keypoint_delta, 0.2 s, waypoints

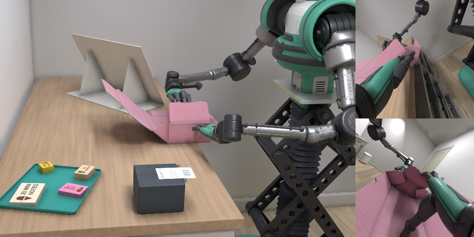R 42 490 1483, 9 77 -63, 13 -64 -76, 96, tips 16 -36 107, 21 140 99, 5 144 97, -13 133 102, -30 123 86. L 140 537 1295, -10 93 35, 22 37 -91, 26, tips 56 -104 75, 26 -139 102, 5 -150 105, -17 -145 97, -40 -123 85. Base. Camera 1403, 1 31 95, 100 -5 0

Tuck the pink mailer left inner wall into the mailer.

R506516474499507541499536520t506501502i500487510m499483513r500497502l499502498 L498501501504503493501501503t499500500i501495494m499490489r500500500l500500500 B500500500
